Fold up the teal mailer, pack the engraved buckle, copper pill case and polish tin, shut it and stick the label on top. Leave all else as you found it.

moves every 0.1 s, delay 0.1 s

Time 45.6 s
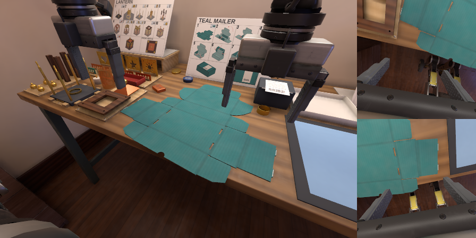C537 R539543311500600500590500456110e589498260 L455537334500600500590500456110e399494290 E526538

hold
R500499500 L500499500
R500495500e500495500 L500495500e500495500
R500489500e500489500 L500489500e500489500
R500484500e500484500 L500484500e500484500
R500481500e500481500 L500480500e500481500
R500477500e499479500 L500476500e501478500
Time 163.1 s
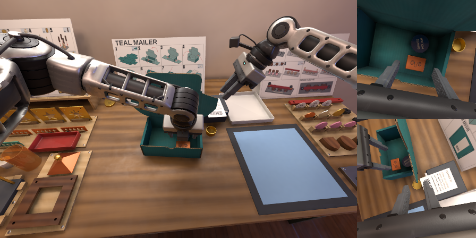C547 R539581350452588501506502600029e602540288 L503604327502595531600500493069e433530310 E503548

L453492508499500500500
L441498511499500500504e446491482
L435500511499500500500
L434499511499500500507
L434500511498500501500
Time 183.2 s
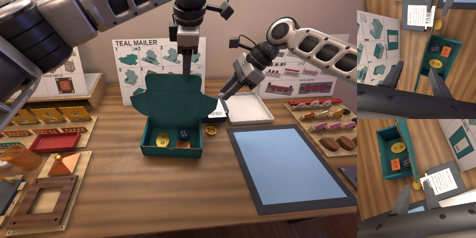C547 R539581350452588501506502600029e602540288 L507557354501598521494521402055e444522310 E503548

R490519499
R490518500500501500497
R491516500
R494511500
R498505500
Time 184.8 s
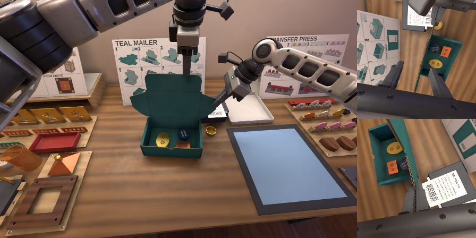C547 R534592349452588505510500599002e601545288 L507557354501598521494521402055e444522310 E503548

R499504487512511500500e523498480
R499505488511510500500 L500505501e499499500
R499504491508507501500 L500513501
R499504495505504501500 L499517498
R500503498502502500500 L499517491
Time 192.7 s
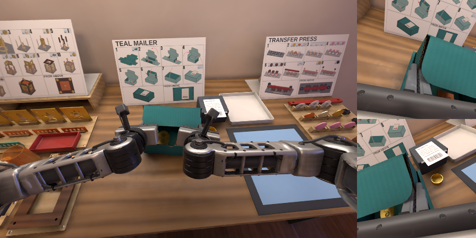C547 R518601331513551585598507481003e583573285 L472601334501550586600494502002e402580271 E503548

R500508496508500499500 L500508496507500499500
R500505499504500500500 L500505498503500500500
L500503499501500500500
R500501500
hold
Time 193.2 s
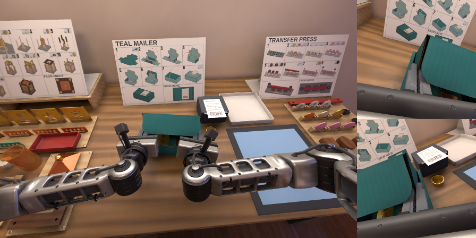C547 R518605329513537592598508483002e582576283 L472604333502537593600493501002e401583266 E503548

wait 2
L500501500499500500512
L500500497
L500498494
L500495488e497498500
L499492484499501500500
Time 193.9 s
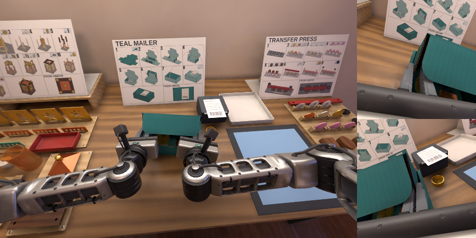C547 R518605329513538592598508483002e582576283 L472604330502538593600493501014e401583265 E503548

L488490485494506505500
L473488488487514511500
L470485495483519514500
L475483500482522516500
L480481503482523517509
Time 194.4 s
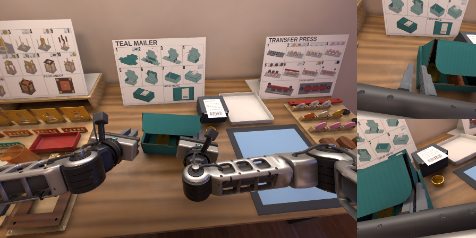C547 R518604329513538592598508483002e582576283 L462597324513557581597508478014e386567263 E503548

L488479507484523518500
L496478511485525519520
L502478513484528520500
L508478512483530522513
L518484509483533523500
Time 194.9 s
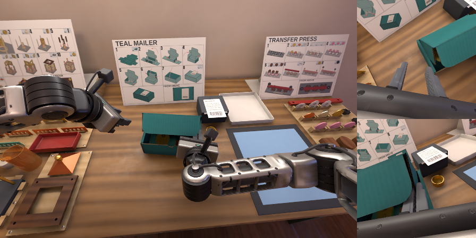C547 R518605329513538592598508483002e582576283 L459584331519586547563527427052e384546275 E503548

L530493506484536522507
L540500504485536520500e552492554
L546505502485534519505
L550510499484526515500
L551517495483516508500
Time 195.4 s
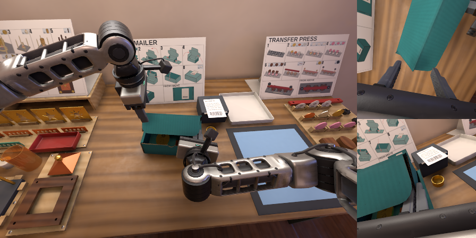C547 R518604329513538592598508483002e582576283 L478583332504599513502513401064e406543298 E503548

L540519494487507503500
R500501500500501500512 L521518496493502501494
R499500498 L507513498
R498498495 L502506500
R498494490
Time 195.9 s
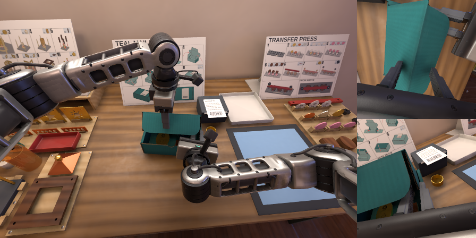C547 R518604328514538592598508482015e582577283 L492591330499600497491497400058e426546307 E503548

R498492484499499500500
R507492482495495497500e512493500
R522492483489489493500e535479498
R538491486484482487500e557463491 L500502499503500499500
R551490487482477480506e571447480 L500505499510500499496
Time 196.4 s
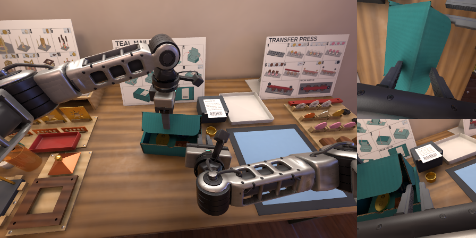C547 R524601319506548588600499494014e588573282 L492591330499600498491498400058e426546307 E503548

R550490492487475473500e562445475 L499508498515500499500
R541493500495476469510e540456478 L499510498516500499494
R526497508502477466500e520472489 L499511499515500499500
R511500513507477465505e503485502 L499512499513500499494
R502502515509478465500e495492511 L499513499511500499495
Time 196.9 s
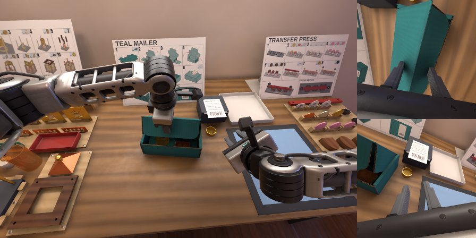C547 R545597320499556583571442540035e615548273 L492596330502596527491528404045e420549304 E503548

R498503515510478465504e492493514 L500514499510500499500
R498504516510478466500e493492512 L500514498508500499496
R498506518509478468504e494491509 L500513497507500499497
R497511524507483474500e493493511 L499513495506500500500
R496518533505489483500 L499513495505500500500
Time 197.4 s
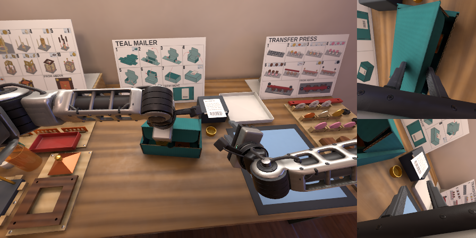C547 R543600330495542591506410542043e610544280 L492603328504590543492543410043e418554302 E503548

R497520534502495492500 L499510496504500500500
R498516526
R499509515500500500500
hold
hold
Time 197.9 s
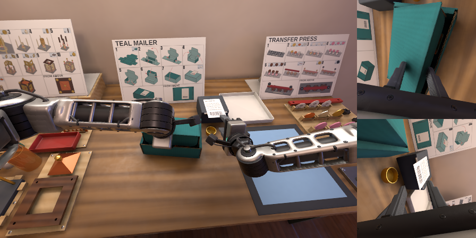C547 R542607342493540591497409540043e606546283 L492605326504588547492547412043e418555301 E503548

R500500500
hold
R500501502 L500502499
R499502510 L499506497501500500500
R498503518 L499509495499501500512
R498503524 L498509492487501502500
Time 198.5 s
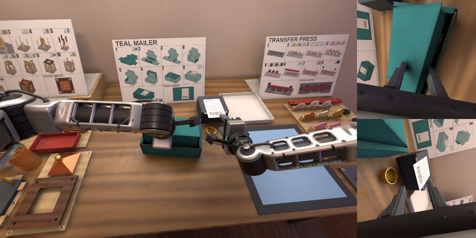C547 R542608345493541591497409540043e605546284 L492606326504588547492547412043e417556301 E503548

R498504525500500500497 L498507490475500503522
R499504521500500500497 L500506492474500502500
R498504515500500500496 L500507495479500501500
R499504508 L500508497485500501500
R500504502500500500464 L500508498491500501500
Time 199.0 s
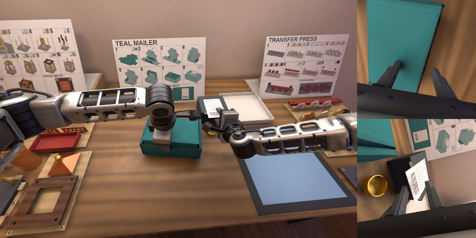C547 R541610356494540591497409540036e601547287 L491610322501599511490511401066e420556302 E503548

L500508499496500501500
R500501500 L500508500
hold
R500506497 L500501500
R501504493 L500491500
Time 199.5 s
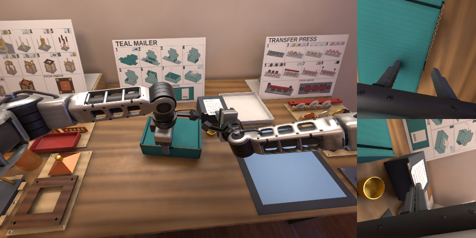C547 R541609357494538592497408538000e601548287 L491613322500600506490506401066e421557302 E503548

R501501487 L498480504499500499500
R502496478e509493495 L491472516499500497500
R503490473498500500500 L483471528498500495489
R502484473 L477472539497500493500
R502482470 L475473543496500493479
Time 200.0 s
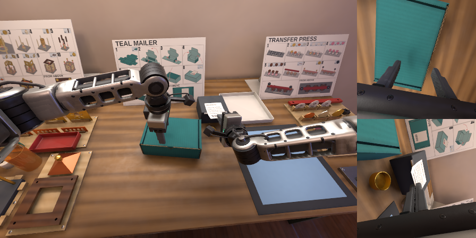C547 R542606347493540591497408540000e606545284 L486600331506600503490504401054e415550302 E503548

R503478464e514491488 L480479534497500494500e492486500
R503476462e514491488 L488487521498500496493
R502482471e510495491 L494494510
R502489483
R501495493
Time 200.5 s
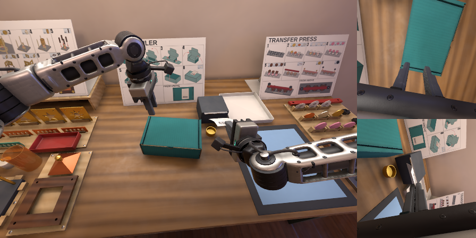C547 R543596330493541591497409541000e612542278 L478592344514599498490500400030e413546302 E503548

hold
hold
hold
R492496501501506500500
R482492501502511500500
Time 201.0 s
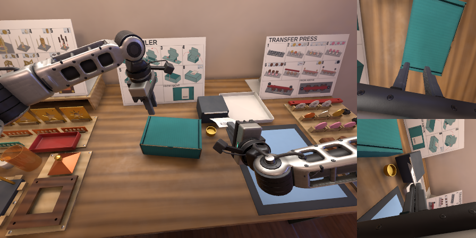C547 R543594329495540591498409540000e610543280 L478592344514599499490500400030e413546302 E503548

R465493501502511500500
R451496501502509500500e438524537
R442499500e433521531
R439501499e436519521
R443503499500500500500e441518512
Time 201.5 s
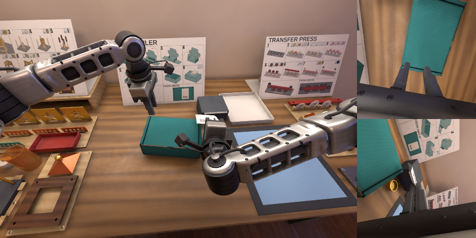C547 R522592329508538592503407537000e585553295 L479592344514599499491500400030e413546302 E503548

R450503499e449514506
R467505499e467509502
R484508499e484506499 L501500500
R495510499 L505501500
R499510498 L511503500500500500497
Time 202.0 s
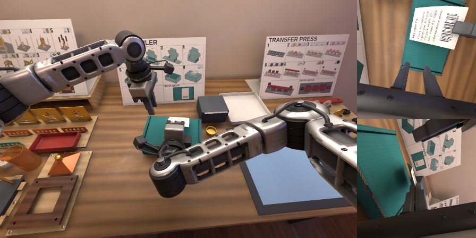C547 R500595329509538592503407537000e563559299 L479592344514599499490500400030e413546302 E503548

R500512496 L520506500
R500514494 L530509501500500500490
R500516493 L536511501
R500517493 L538512501501500500490
R499517494 L530516500
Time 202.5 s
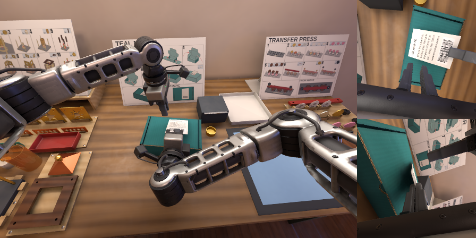C547 R500602326508538592503407537000e562564297 L491596344514599499490500400017e424548305 E503548

R499515495 L519521499500500500495
R500510497 L509523499
R500505498 L503523499
R500502499 L500519499
L500514500
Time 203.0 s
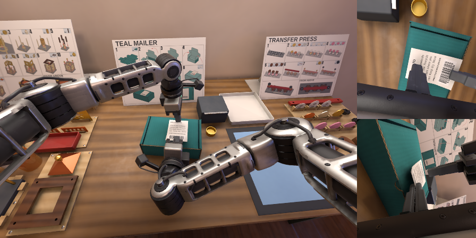C547 R499609324508537592503407537000e561568295 L501609343513599499491500400000e433554306 E503548

L500510500
L500507500
hold
L499505500
hold
